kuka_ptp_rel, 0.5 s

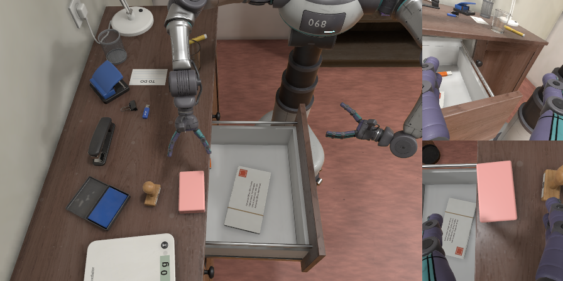R joints 113 48 45 73 110 31 -85, 500 -300 357, 60 12 -79, 20 -98 0, 83, tips 0 -50 96, 8 49 97, -8 49 97. L joints 93 25 28 69 35 -85 -41, 321 75 320, -37 -93 -7, -92 35 20, 83, tips 0 50 96, 8 -49 97, -8 -49 97. Torso joints 305. Camera 884 -142 1054, -52 -13 -85, -17 98 -5

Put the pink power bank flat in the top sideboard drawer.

R: PTP_REL {A1 5.54, A2 0.16, A3 1.58, A4 -0.55, A5 1.73, A6 6.97, A7 -1.23}
L: PTP_REL {A1 0.14, A2 0.14, A3 0.09, A4 0.35, A5 -0.11, A6 0.21, A7 -0.01}
SET_torso({t1 -42.7})
